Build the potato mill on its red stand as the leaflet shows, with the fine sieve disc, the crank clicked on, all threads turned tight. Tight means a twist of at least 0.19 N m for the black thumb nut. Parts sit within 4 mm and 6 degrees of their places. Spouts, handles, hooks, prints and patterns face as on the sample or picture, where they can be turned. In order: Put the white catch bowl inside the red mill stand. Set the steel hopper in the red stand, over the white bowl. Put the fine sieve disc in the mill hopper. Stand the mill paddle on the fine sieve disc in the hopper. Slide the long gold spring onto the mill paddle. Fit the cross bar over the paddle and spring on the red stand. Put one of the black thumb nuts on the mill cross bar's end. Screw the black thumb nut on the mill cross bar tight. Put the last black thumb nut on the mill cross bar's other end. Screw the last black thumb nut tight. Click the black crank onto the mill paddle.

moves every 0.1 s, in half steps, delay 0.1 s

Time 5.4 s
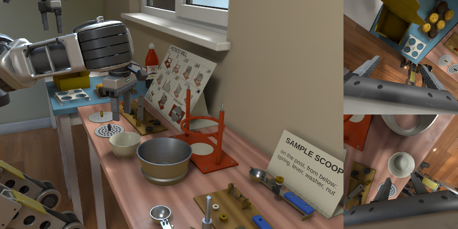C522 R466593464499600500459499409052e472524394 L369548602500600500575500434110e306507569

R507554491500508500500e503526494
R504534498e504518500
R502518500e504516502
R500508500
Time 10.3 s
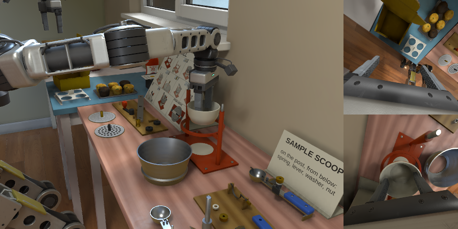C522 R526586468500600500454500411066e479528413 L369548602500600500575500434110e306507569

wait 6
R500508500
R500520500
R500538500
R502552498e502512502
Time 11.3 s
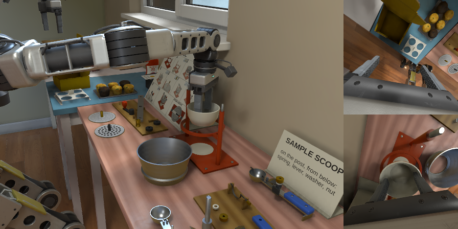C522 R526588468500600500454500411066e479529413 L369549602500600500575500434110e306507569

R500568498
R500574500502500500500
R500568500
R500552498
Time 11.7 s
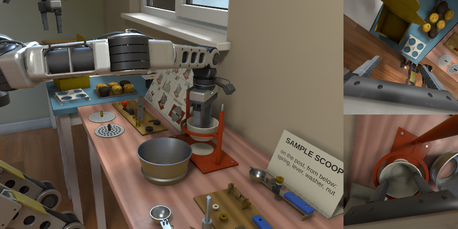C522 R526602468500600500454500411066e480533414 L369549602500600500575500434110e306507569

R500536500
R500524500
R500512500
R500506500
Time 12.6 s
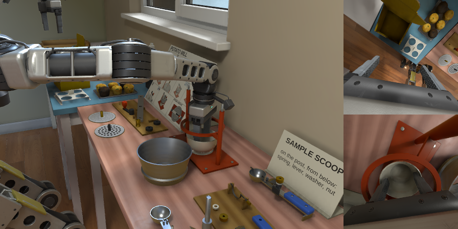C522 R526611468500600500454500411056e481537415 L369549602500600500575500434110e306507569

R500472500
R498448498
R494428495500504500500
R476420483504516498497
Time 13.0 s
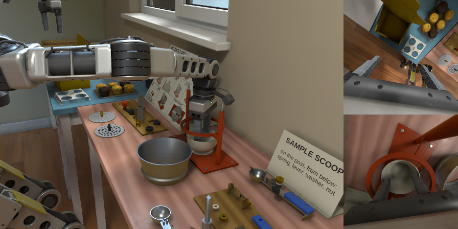C522 R526605467500600500454501411056e480535414 L369549602500600500575500434110e306507569

R453426469506528497500e477466427
R432446455509540495485
R421468448509550493500
R416486441509554491500
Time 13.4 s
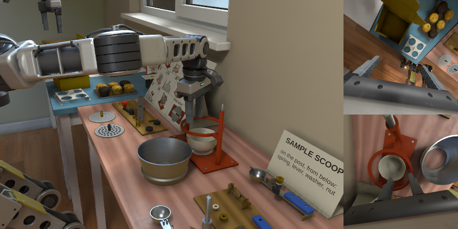C522 R517590461504600504438506422038e475529399 L369548602500600500575500434110e306507569

R416496441509554491500
R416500439507554491500
R416502439505556488500
R414504439505556488500
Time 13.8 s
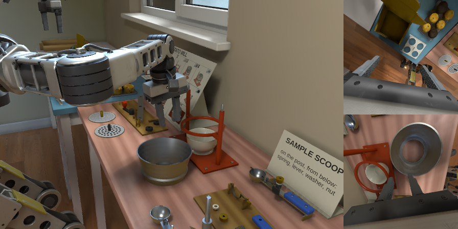C522 R499588449514599507413516453038e464537378 L369549602500600499575500434110e306507569

R418510439503554488500
R433528449501544492500
R450542463501532494500e456538473
R472542479498516498500
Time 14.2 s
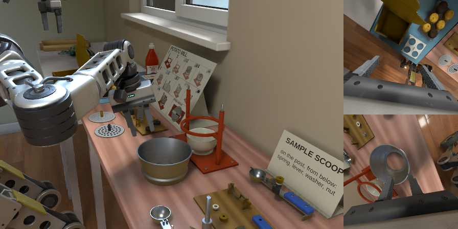C522 R482591437525597503404525489038e451548366 L369548602500600500575500434110e306507570

R489532491
R498520496
R500510500500500500500
R500504500
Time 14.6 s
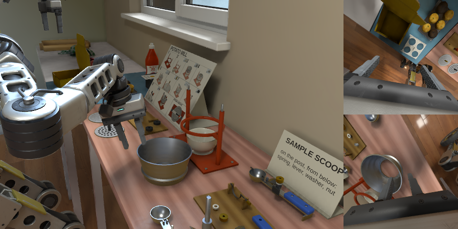C522 R479598434526596501404526496038e447551363 L369549602500600500575500434110e306507570

hold
hold
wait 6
R502506500
R504516500
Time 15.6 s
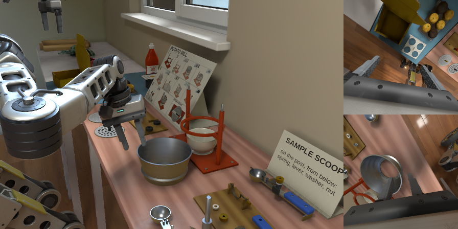C522 R479598434527596501404527496038e447551363 L369548602500600500575500434110e306507569

R508530501
R512540501
R514544501
R512544501e511486507
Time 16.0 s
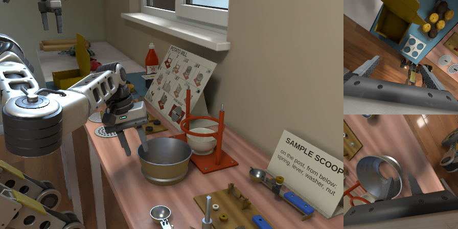C522 R480604434527596501404527496038e448550364 L369548602500600500575500434110e306507569

R508534501e510484505
R506522501
R504512500
R502506500
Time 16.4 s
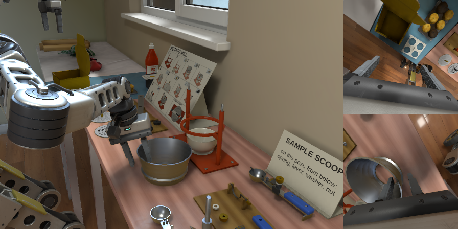C522 R482612434526596501404527496038e450547365 L369548602500600500575500434110e306506570

hold
hold
R500500500500500500462
hold
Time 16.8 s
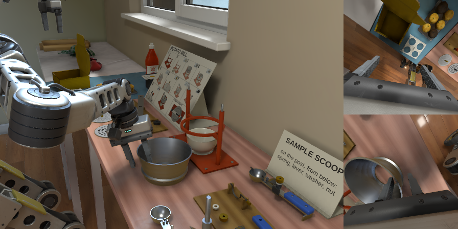C522 R483612434527596501404527496038e450547365 L369549602500600500575500434110e306507570

hold
hold
hold
hold
R500488500
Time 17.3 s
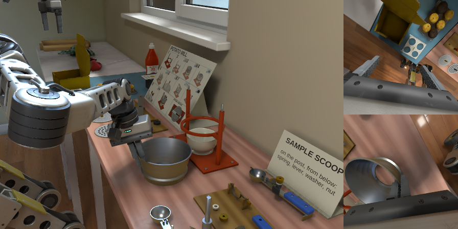C522 R483612434527596501404527496003e450547365 L369549602500600500575500434110e306507570

R500472500
R504442502
R507418509
R516404520
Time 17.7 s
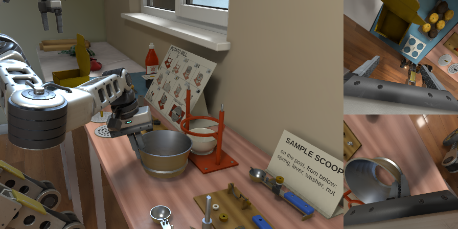C522 R483604434526597501404526496003e449547364 L369548602500600500575500434110e306507570

R527402531
R539408546
R550420559
R559436570
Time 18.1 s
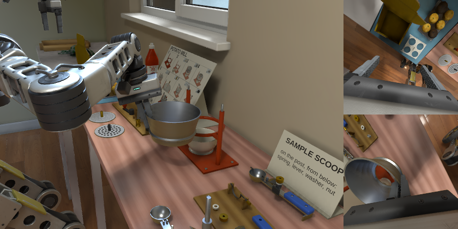C522 R490584442526597501403526496003e457542371 L369548602500600500575500434110e306507570

R565452575
R568468579e548450579
R568486579
R556514564
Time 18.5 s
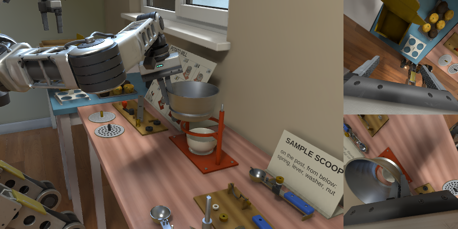C522 R504575459525597500403525496003e470531387 L369549602500600500575500434110e306507569

R540542544
R522548522
R509538507
R502522498
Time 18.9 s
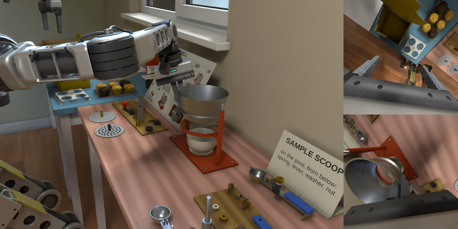C522 R511583467526597501403526496003e475530398 L369548602500600500575500434110e306507569

R500508498
R498502500
hold
hold
hold
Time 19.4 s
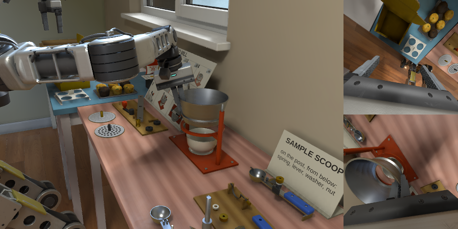C522 R511585467526597501404526496003e475531398 L369549602500600500575500434110e306507569

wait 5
R502506498
R502514498
R502520498
R500520500
R500520500
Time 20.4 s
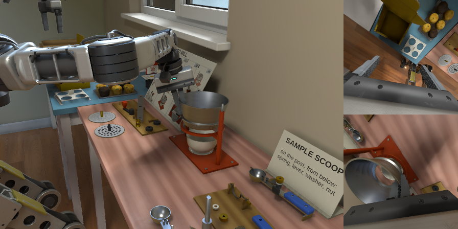C522 R511588467526597501404526496003e475532397 L369548602500600500575500434110e306507569

R500518500
R500516500
R500514500
R500510500
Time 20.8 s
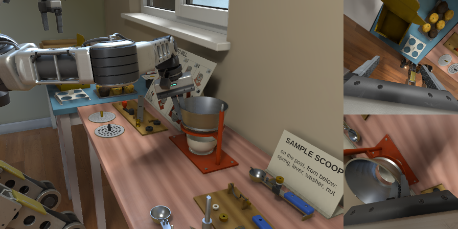C522 R511592467526597501404526496003e475533398 L369548602500600500575500434110e306507569

R500504500
R500500500
R500500500
hold
hold
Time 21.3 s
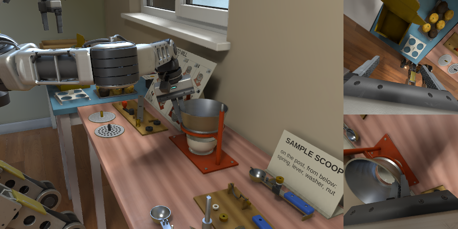C522 R511594467527596501404527496003e475534398 L369548602500600500575500434110e306507569

R500500500500500500521
R500498500
R496488500
R494476499
R488454499
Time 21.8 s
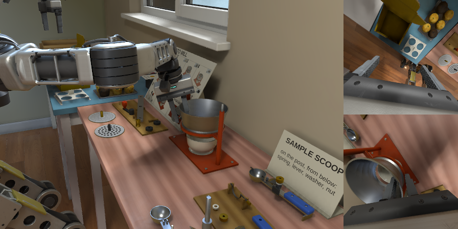C522 R511593467527596501404527496024e475533397 L369549602500600500575500434110e306507569

R482434502e494474497
R475430511500500502500
R467442525
R449472543499500506500
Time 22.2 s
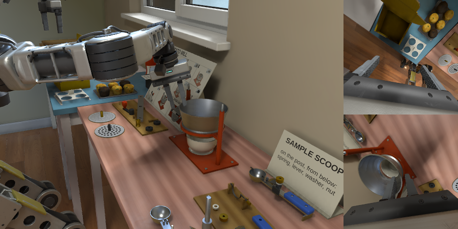C522 R507580468526596501404526496024e475529397 L369549602500600500575500434110e306507569

R432500557499500508505
R423518566499500508500
R421526568499500508500
R421530568501500508500e511488567
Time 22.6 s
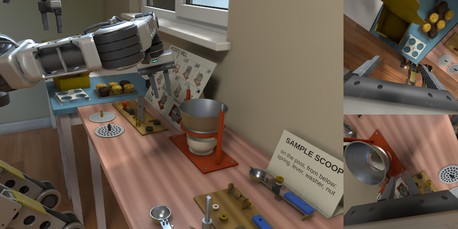C522 R494578479522598501403522496029e477526407 L369548602500600500575500434110e306507569

R421530566501500510500
R421528566499500510500
R421528568499500508500
R421526568501500508500
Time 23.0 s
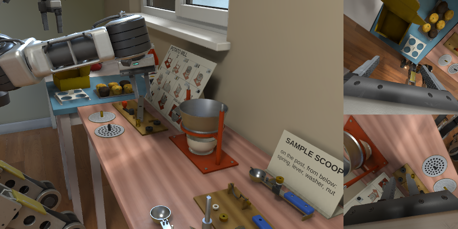C522 R477585494515599500401515496029e479524422 L369548602500600500575500434110e306507569

R421528568501500508500
R421528566501500508500e487504585
R421528568501500508500
R423528568501500510500
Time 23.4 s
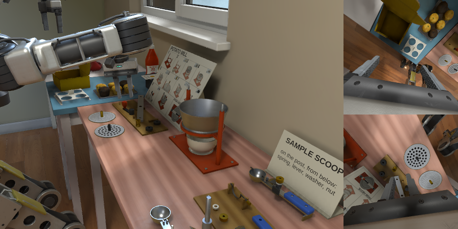C522 R460591508510600500401510496029e478525441 L369549602500600500575500434110e306507569

R421528566501500510500
R423532566499500508500
R427538563499500506500
R443548550501500506500
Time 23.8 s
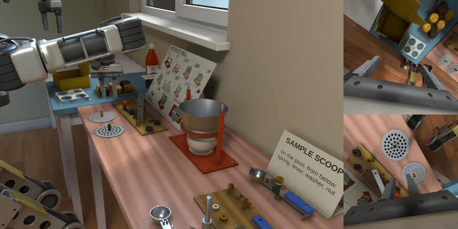C522 R443597523503600500400503496029e472529459 L369548602500600500575500434110e306507569

R460554534
R480546516502500502500
R493532505
R498518502
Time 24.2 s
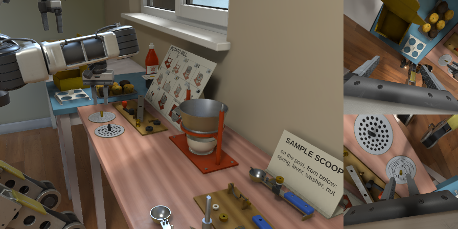C522 R433607531500600500400500496029e467536469 L369549602500600500575500434110e306507569

R500508500
R502502500
hold
hold
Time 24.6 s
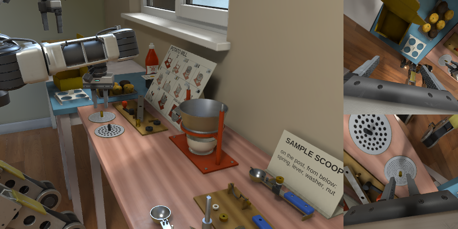C522 R433610531500600500400500496029e467538470 L369548602500600500575500434110e306507569

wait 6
R500508500
R500516500
R498528498
R498536498
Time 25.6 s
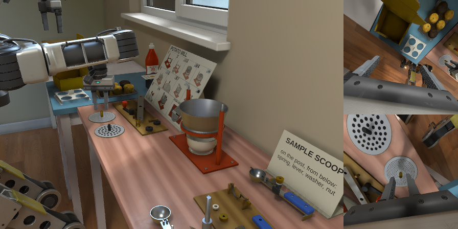C522 R433612531500600500400500496029e467539470 L369549602500600500575500434110e306507569

R500532500
R502524500498500500500
R500514500
R498506500
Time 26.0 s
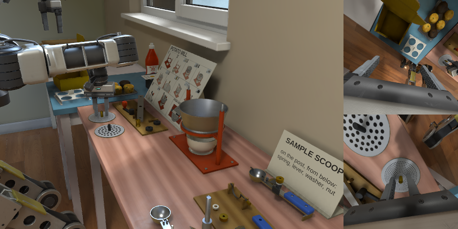C522 R433619531500600499400500496029e467542471 L369548602500600500575500434110e306507569

R500502500
R500500500500500500471
hold
hold
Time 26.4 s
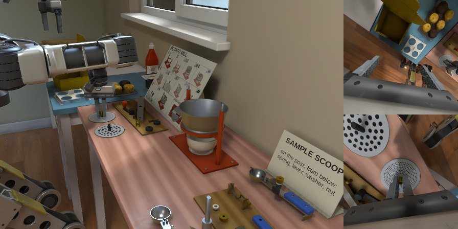C522 R433619531500600499400500496009e466543471 L369548602500600500575500434110e306507569

hold
hold
R500500500
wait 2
R500488500
R502470500
R506444497e507460487
R513424489
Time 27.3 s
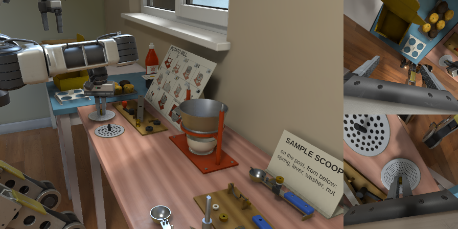C522 R433616531500600500400500496009e467541470 L369549602500600500575500434110e306507569

R530412479
R545410468
R561418458 L500500500
R569430453
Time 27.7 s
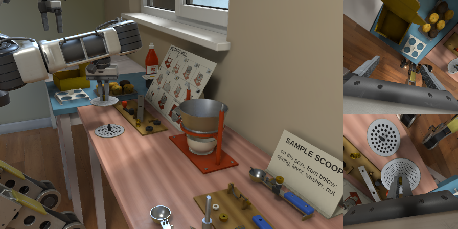C522 R439598527500600500400500496009e470531463 L369549602500600500575500434110e306507569

R578442448
R582450444
R584456442
R586460442
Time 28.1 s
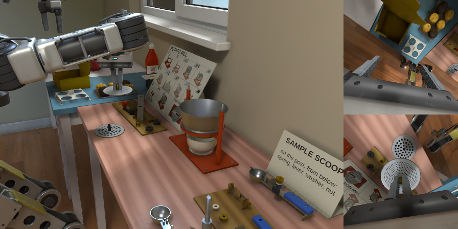C522 R456585516500600500400500496009e476525447 L369549602500600500575500434110e306507569

R586462442
R586464442
R587462441e502490438
R587462441
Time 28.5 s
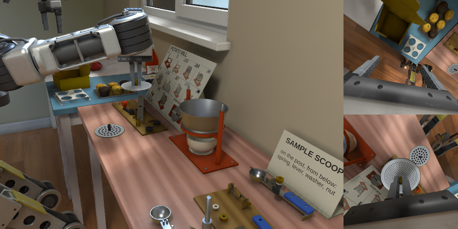C522 R474577503500600500400500496009e479524431 L369549602500600500575500434110e306507569

R586462442
R588464443
R589464441
R587464441
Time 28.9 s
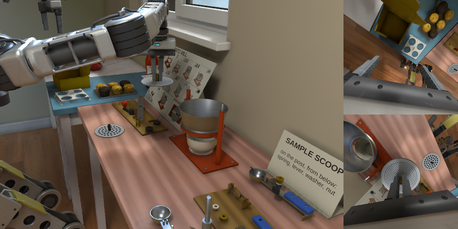C522 R493569490500600500400500496009e479523420 L369549602500600500575500434110e306507570

R587470441
R589480441
R589502441
R582526444e501508492
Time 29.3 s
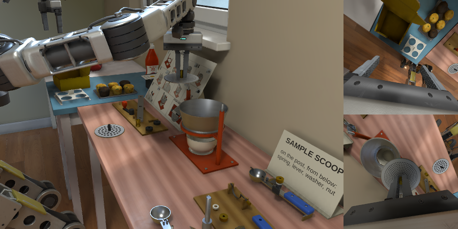C522 R512562477500600500400500496009e478524416 L369549602500600500575500434110e306507570

R563552458
R539566476
R517558490
R504538496
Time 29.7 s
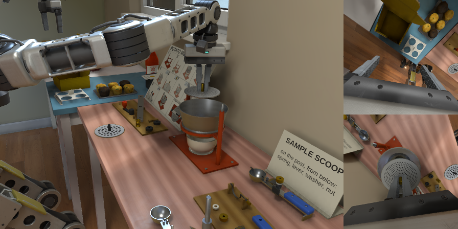C522 R526572468500600499400500496009e479527414 L369549602500600500575500434110e306507570

R500520500
R500510500
hold
hold
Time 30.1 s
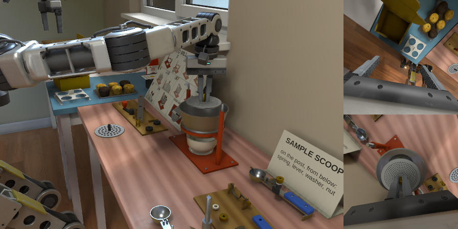C522 R526578467500600499400500496009e479530413 L369549602500600500575500434110e306507570

hold
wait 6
R500508500
R500516500
R500532500
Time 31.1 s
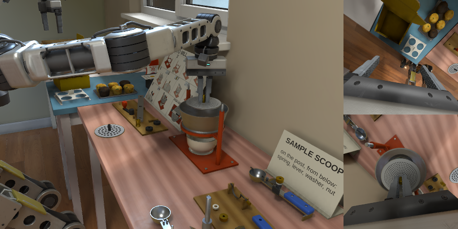C522 R526579467500600499400500496009e479530413 L369549602500600500575500434110e306507570

R500544500
R500558498502500500500
R500566498
R500560500
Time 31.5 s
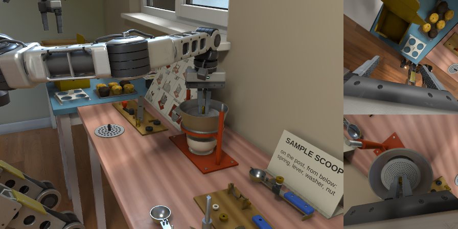C522 R526589467500600500400500496009e480533412 L369549602500600500575500434110e306507570

R500546502
R500530500
R500520498
R500512500
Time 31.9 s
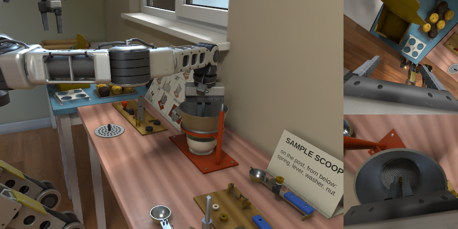C522 R526598467500600500400500496009e480537412 L369549602500600500575500434110e306507570

R500506500
R500502500
R500502500
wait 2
R500502500500500500512
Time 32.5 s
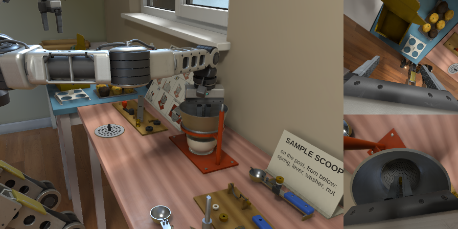C522 R526599467500600500400500496009e480538412 L369549602500600500575500434110e306507570

R500498500
R500488500
R500470500
R500444498
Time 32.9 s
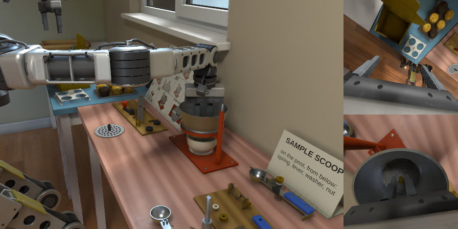C522 R526598467500600500400500496021e480538412 L369549602500600500575500434110e306507570

R501422492
R499410474
R497412451500500500509e486468462
R496430425e481474446
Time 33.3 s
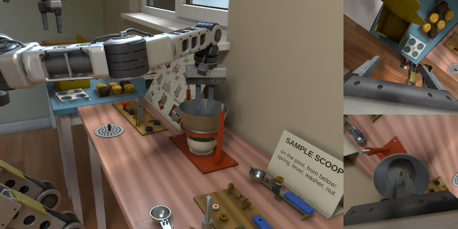C522 R526581463500600500400500496021e479533410 L369549602500600500575500434110e306507570

R493450407
R495472395
R495488391500502500500
R495500389
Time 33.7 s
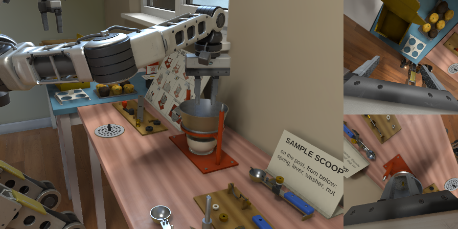C522 R525572443501600500400501496030e474530396 L369549602500600500575500434110e306507569

R493504389
R493508389
R493508389
R493508389498502502500
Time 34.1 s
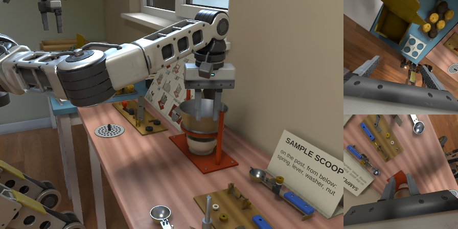C522 R523573419501600501400501497030e466536381 L369549602500600500575500434110e306507569

R495508389
R495508389500502500500
R493508389
R493508389
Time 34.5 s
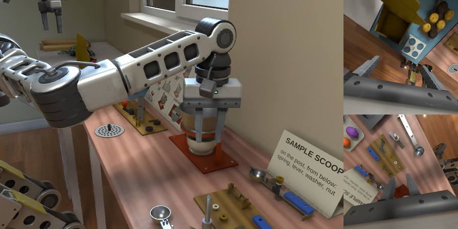C522 R522574395500600501400500498030e458541372 L369549602500600500575500434110e306507569

R495514393
R495532409
R497546431498502500500
R498544462
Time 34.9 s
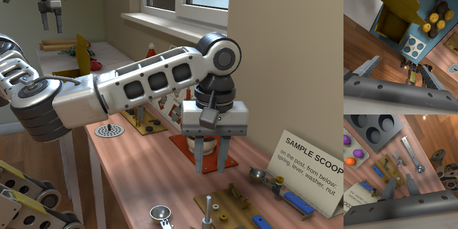C522 R521579374500600501400500498030e452544367 L369549602500600500575500434110e306507569

R499534486
R500520498
R500510500
R500504500
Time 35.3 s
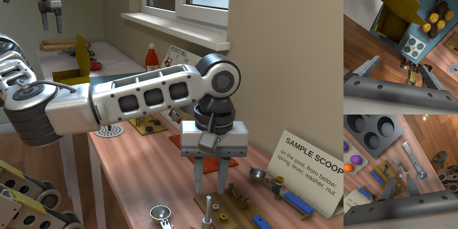C522 R521586370500600500400500499030e450546365 L369549602500600500575500434110e306507569

hold
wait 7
R500506500
R500516500
R500532500e496510500
